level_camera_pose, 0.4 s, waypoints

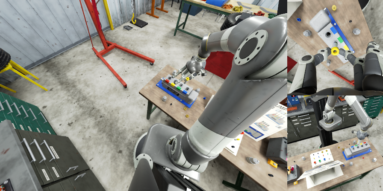R 339 574 475, -2 100 -1, -99 -2 -17, 20, tips 0 -23 175, 30 106 172, 0 20 177, -30 106 172. Base. Camera 820, 0 87 49, 100 0 0
R585643369498600499401498483020t500500500i500500500m500500500r500500500 B500500500

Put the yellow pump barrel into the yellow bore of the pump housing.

R572648381497600500403497475005t500511496i500502499m500484494r500502499
